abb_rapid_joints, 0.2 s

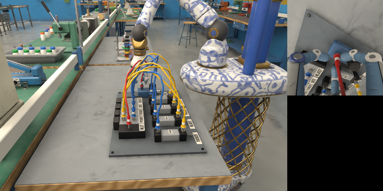R joints 36 45 55 121 -54 45 -125, 445 60 887, -1 1 -100, -100 1 1, 29, tips 0 -22 132, 19 11 132, -20 11 132. Torso joints 568. Base. Camera 479 1047 1309, -5 -89 -45, -100 5 -1
MoveAbsJ [35.7,44.6,54.9,120.6,-54.1,44.7,-125.4], vmax, fine, tool0;
g_MoveTo 28.7;
Set_thumb [0.0,-22.2,132.1];
Set_index [19.4,10.9,132.4];
Set_middle [-19.8,11.1,132.4];
Set_torso [568.1];
Set_base [0.0,0.0,0.0];

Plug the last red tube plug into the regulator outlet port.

MoveAbsJ [35.4,45.9,55.4,116.2,-52.6,47.7,-128.3], vmax, fine, tool0;
Set_thumb [0.0,-21.4,131.7];
Set_index [19.2,10.4,132.3];
Set_middle [-19.4,10.9,132.8];
